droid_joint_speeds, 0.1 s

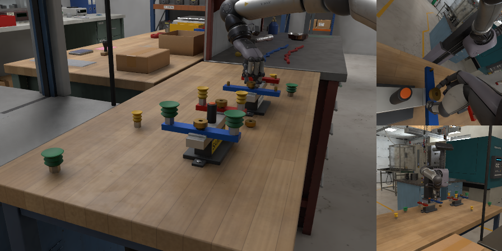R joints 130 68 29 60 132 110 31, 369 -466 975, 0 0 -100, -67 74 0, 20, tips 13 17 104, 13 62 105, 5 36 62, -8 34 56. Torso joints 774. Base. Camera 288 456 1204, 25 -90 -37, -96 -27 2

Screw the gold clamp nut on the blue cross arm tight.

[0.55, -0.25, -0.65, 0.77, -0.69, -0.23, -1.52, 0.75, 0.000, 0.000, 0.000, 0.000, 0.000, 0.000, 0.000, 0.000, 0.000, 0.000, 0.000, 0.000, -0.006, 0.000, 0.000, 0.00]
